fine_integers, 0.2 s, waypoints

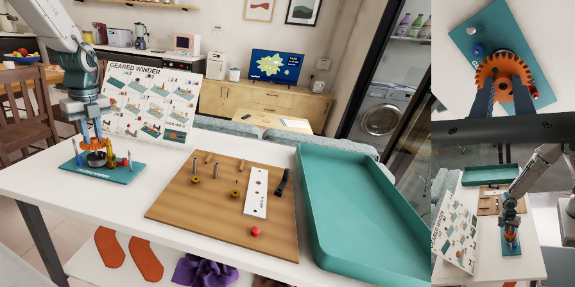R 465 211 101, 0 0 -100, 97 -25 0, 22. Camera 100 -329 406, 82 33 -46, 42 -90 10
46548,21095,10066,24859,19188,15,2186

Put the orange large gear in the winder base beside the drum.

46593,20933,9756,24856,19188,18,1342
